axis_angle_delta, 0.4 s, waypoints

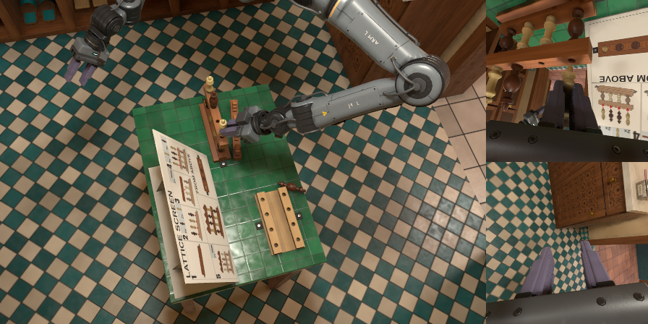R 452 -209 974, 74 -4 -67, 62 -35 71, 38. L 268 240 987, 32 -64 -70, 90 44 0, 13. Base. Camera 741 594 2156, -34 -20 -92, -66 75 8

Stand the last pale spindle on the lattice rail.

right position: 0.0 0.0 0.0
left position: 0.0 0.1 -0.6; rotation: 0.99 0.14 0.03 0.5; gripper: 0.0
base: 0.0 0.0 0.0
